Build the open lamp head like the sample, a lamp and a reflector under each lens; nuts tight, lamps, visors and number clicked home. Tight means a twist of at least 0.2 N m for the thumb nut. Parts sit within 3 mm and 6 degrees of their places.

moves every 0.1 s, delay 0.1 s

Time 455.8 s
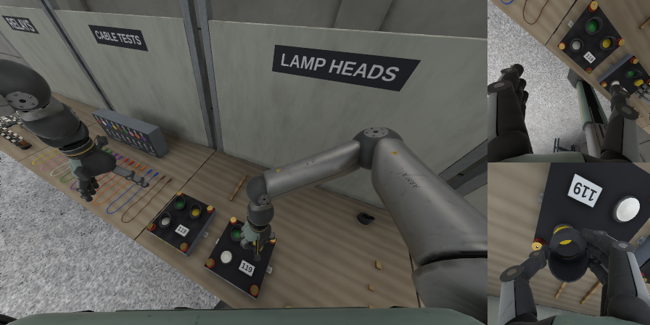C547 R507669301500600500400500508052t500464645i523526647m500534646r477524647e568566320 L405608321500600500598500519126t500576645i523426647m500426647r477426647e367524259

R452490485500519500500e446492501
R453493485500519501500e452501497
R464507488500515501500
R477521492500510501500
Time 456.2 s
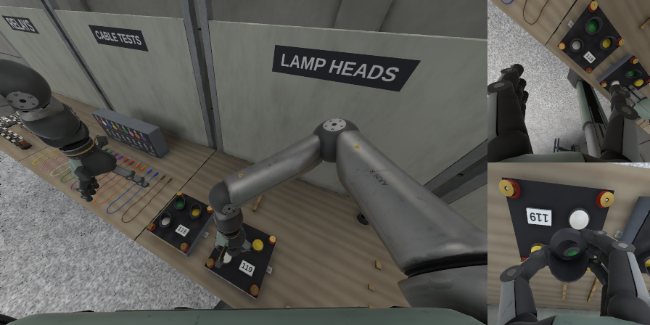C547 R486666295500600500406500535052t500464645i523526647m500534646r477524647e547566319 L405608321500600500598500519126t500576645i523426647m500426647r477426647e368524260

R490527496
R498526498
R501515498
R502505498
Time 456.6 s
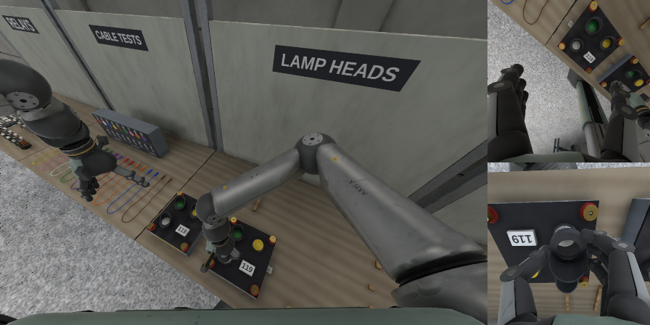C547 R482676294499600500409499541052t500464645i523526647m500534646r477524647e544573317 L406608321500600500598500519126t500576645i523426647m500426647r477426647e368524260

hold
hold
R503500499500499500500
R505503498500498500500
